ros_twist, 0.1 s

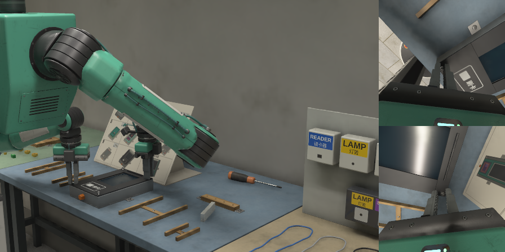R 471 -60 58, 1 0 -100, 91 42 1, 18. L 262 80 57, 0 0 -100, 70 -71 0, 8. Base. Camera -654 -1344 638, 70 68 -23, 70 -72 0

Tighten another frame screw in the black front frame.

right_twist: {linear: {x: -0.001, y: 0.000, z: -0.005}, angular: {x: 0.03, y: 0.07, z: 2.19}}
right_gripper: {position: 0.018}
left_twist: {linear: {x: 0.003, y: 0.003, z: -0.001}, angular: {x: -0.01, y: -0.03, z: -2.24}}
left_gripper: {position: 0.000}
cmd_vel: {linear: {x: 0.000, y: 0.000}, angular: {z: 0.00}}
